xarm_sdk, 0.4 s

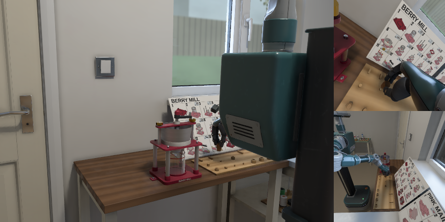R 505 -231 98, 1 0 -100, 99 -12 1, 14, tips 14 30 124, 24 59 126, 6 60 125, -10 41 57, -21 41 52. Base. Camera -410 549 445, 86 -49 -18, -49 -87 2
arm.set_servo_cartesian([504.9, -230.5, 98.0, 179.5, -0.3, 82.9])
arm.set_gripper_position(126)
arm.move_thumb(14.4, 30.3, 124.3)
arm.move_index(23.9, 59.3, 125.8)
arm.move_middle(6.2, 59.8, 125.0)
arm.move_ring(-9.7, 40.9, 56.8)
arm.move_little(-21.4, 40.9, 51.6)
base.move(0.0, 0.0, 0.0)

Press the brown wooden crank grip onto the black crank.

arm.set_servo_cartesian([502.7, -173.4, 179.7, 179.9, -0.2, 83.5])
arm.set_gripper_position(1)
arm.move_thumb(15.9, 42.8, 121.3)
arm.move_index(22.3, 51.3, 123.6)
arm.move_middle(6.1, 54.4, 122.5)
arm.move_ring(-10.4, 42.0, 56.2)
arm.move_little(-21.3, 41.5, 51.0)
